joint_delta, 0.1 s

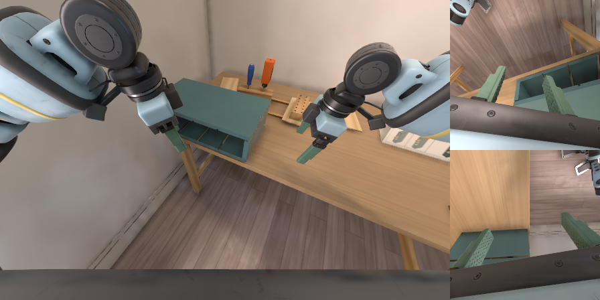R joints 117 51 -75 109 94 -92 -15, 497 -219 177, 5 17 -98, -96 29 0, 109. L joints 117 35 -65 113 94 -103 13, 461 114 240, 8 -16 -98, 91 42 1, 60. Torso joints 355. Base. Head 0 50. Camera 206 0 492, 65 0 -76, 0 -100 0

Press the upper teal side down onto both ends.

R500498499497500500498500 L500499499495502499497500 B545514458
